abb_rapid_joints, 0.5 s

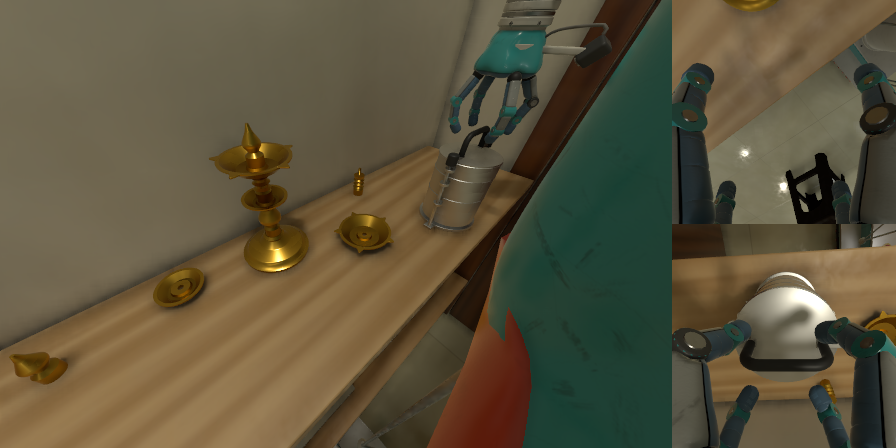R joints 37 127 -72 130 100 -49 -21, 214 -529 195, 0 -1 -100, 82 58 -1, 68, tips 0 -42 123, 40 0 124, 0 40 123, -40 0 123. L joints 20 98 -38 142 -99 71 -35, 251 382 168, -1 0 -100, 0 -100 0, 126, tips 0 73 123, 73 0 123, 0 -73 123, -73 0 123. Torso joints 501. Base. Head -48 41. Camera 132 -63 322, 50 -56 -66, -74 -67 0
T_ROB_R: MoveAbsJ [37.3,126.7,-72.3,130.1,100.1,-48.5,-21.2], vmax, fine, tool0;
T_ROB_R: g_MoveTo 68.4;
T_ROB_R: Set_thumb [0.0,-41.9,123.5];
T_ROB_R: Set_index [40.1,0.0,123.7];
T_ROB_R: Set_middle [0.0,39.9,123.5];
T_ROB_R: Set_ring [-40.3,0.0,123.5];
T_ROB_L: MoveAbsJ [20.4,98.3,-38.1,142.0,-99.2,71.5,-34.8], vmax, fine, tool0;
T_ROB_L: g_MoveTo 126.1;
T_ROB_L: Set_thumb [0.0,72.7,123.1];
T_ROB_L: Set_index [72.8,0.0,123.1];
T_ROB_L: Set_middle [0.0,-72.8,123.1];
T_ROB_L: Set_ring [-72.8,0.0,123.1];
Set_torso [500.7];
Set_base [0.0,0.0,0.0];
Set_head [-48.0,41.0];

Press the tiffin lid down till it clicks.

T_ROB_R: MoveAbsJ [44.6,135.9,-74.9,121.7,114.7,-57.4,-41.6], vmax, fine, tool0;
T_ROB_R: g_MoveTo 126.1;
T_ROB_R: Set_thumb [0.0,-73.4,123.1];
T_ROB_R: Set_index [72.9,0.0,123.1];
T_ROB_R: Set_middle [0.0,72.6,123.0];
T_ROB_R: Set_ring [-72.9,0.0,123.0];
T_ROB_L: MoveAbsJ [20.4,98.2,-38.2,142.0,-99.3,71.6,-34.7], vmax, fine, tool0;
